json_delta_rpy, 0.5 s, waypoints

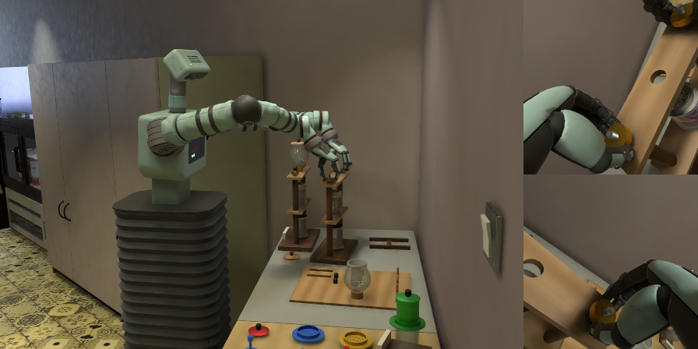R 580 -50 303, 1 0 -100, 97 -26 1, 22, tips 11 22 104, 18 57 105, 3 56 105. L 604 119 301, 0 -1 -100, -86 50 0, 22, tips 15 -22 104, 18 -58 105, 4 -56 105. Base. Camera 736 -1928 697, -20 96 -20, 98 20 -3

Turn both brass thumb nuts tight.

{"right": {"position": {"x": -0.6, "y": 1.6, "z": 0.1}, "rotation": {"roll": -0.3, "pitch": 0.2, "yaw": 0.0}, "grip": 0.09, "thumb": {"thumb_x": 4.7, "thumb_y": 12.0, "thumb_z": -2.1}, "index": {"index_x": -0.8, "index_y": -8.1, "index_z": -2.5}, "middle": {"middle_x": 0.6, "middle_y": -3.3, "middle_z": -2.0}}, "left": {"rotation": {"roll": 0.0, "pitch": 0.0, "yaw": 0.1}, "grip": 0.11, "thumb": {"thumb_x": -3.0, "thumb_y": -10.0, "thumb_z": -3.0}, "index": {"index_x": -0.6, "index_y": 10.3, "index_z": -2.6}, "middle": {"middle_x": 0.2, "middle_y": 3.4, "middle_z": -1.1}}, "base": {"forward": 0.2, "left": 0.2, "turn_left": 0.0}}
